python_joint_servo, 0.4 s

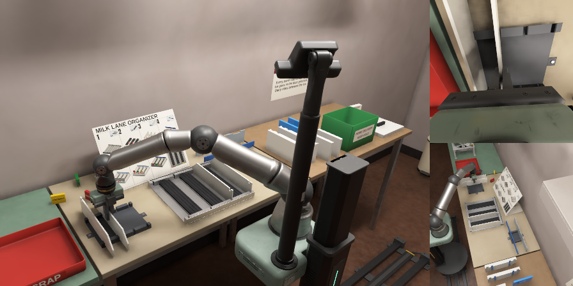R joints -47 57 9 57 -9 66 55, 470 532 53, 0 0 -100, 0 -100 0, 4. Torso joints 511. Base. Camera -599 903 917, 70 -56 -45, -61 -79 5
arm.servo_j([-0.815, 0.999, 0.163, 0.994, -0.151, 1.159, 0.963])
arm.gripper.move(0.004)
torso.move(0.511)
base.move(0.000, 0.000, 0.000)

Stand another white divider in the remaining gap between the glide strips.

arm.servo_j([-0.814, 0.982, 0.165, 0.988, -0.150, 1.181, 0.957])
arm.gripper.move(0.000)
